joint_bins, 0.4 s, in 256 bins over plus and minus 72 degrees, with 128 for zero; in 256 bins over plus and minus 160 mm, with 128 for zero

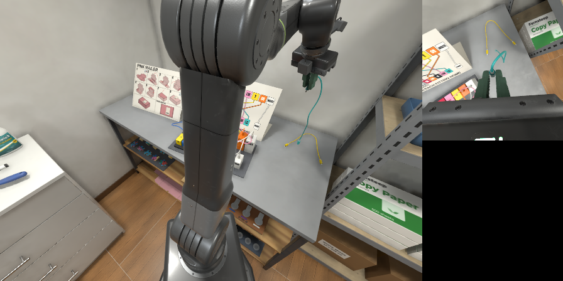R joints 38 17 69 -11 71 25, 407 -408 416, 19 -38 -91, -88 -47 1, 11. Torso joints 427. Base. Head -7 44. Camera -88 -11 672, 71 -8 -70, -12 -99 0

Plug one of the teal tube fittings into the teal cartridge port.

128 128 128 128 128 128 0 128 128 128 128 128 128
